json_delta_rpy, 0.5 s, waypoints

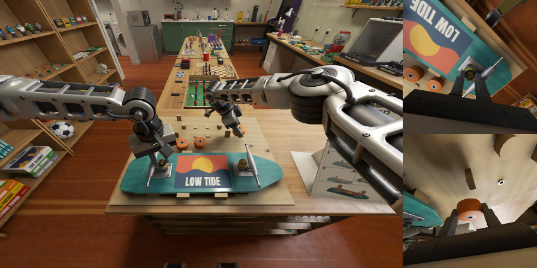R 547 -167 72, -6 -57 -82, 99 -11 0, 53. L 367 129 106, 0 0 -100, -45 89 0, 23. Base. Head 0 45. Camera 121 0 473, 71 0 -71, 0 -100 0

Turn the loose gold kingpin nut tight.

{"right": {"position": {"x": -0.3, "y": 0.0, "z": 0.0}, "grip": 0.39}, "left": {"position": {"x": 0.8, "y": 0.0, "z": -0.2}, "rotation": {"roll": -0.3, "pitch": -0.3, "yaw": 66.8}}, "base": {"forward": 0.2, "left": 0.1, "turn_left": 0.0}, "head": {"pan": -0.1, "tilt": -0.1}}
